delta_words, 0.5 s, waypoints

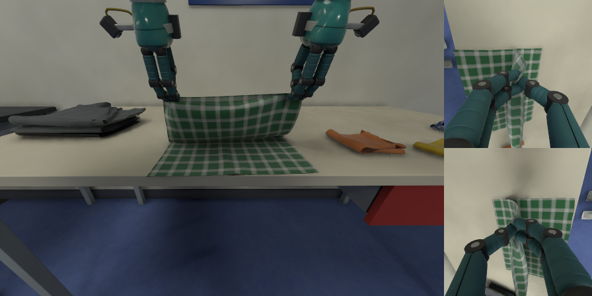R 168 33 350, -1 95 32, 0 32 -95, 0, tips 0 -11 145, 12 2 146, -12 2 147. L -115 35 351, -1 95 32, 0 -32 95, 0, tips 0 8 146, 12 -4 147, -12 1 144. Base. Head 0 26. Camera 975, 0 44 90, 100 0 0

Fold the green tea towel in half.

R right 2 down 46 near 46 tipaway 8 open 1t500510496i500492496m500492496 L right 2 down 46 near 46 tipaway 8t500491496i500509496m500502499
